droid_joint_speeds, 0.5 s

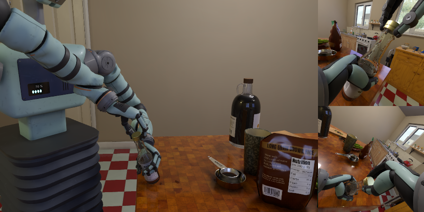R joints 115 27 -106 118 -159 67 -69, 401 95 176, 11 26 -96, 95 27 18, 22, tips 12 21 104, 17 54 105, 4 56 105. L joints 4 38 -31 120 24 -33 92, 415 100 58, 24 -82 -52, -97 -21 -11, 4, tips 13 -27 101, 18 -48 102, 4 -40 99. Torso joints 323. Camera 878 -349 429, -64 73 -25, 75 66 0

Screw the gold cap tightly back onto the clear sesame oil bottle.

[0.02, -0.11, 0.06, -0.09, 0.22, 0.23, 0.10, 0.91, 0.003, 0.001, 0.000, 0.000, 0.000, 0.000, 0.000, 0.000, 0.000, 0.00, 0.00, 0.00, 0.00, 0.00, 0.00, 0.00, 1.00, 0.000, 0.000, 0.000, 0.000, 0.000, 0.000, 0.000, 0.000, 0.000, 0.000]
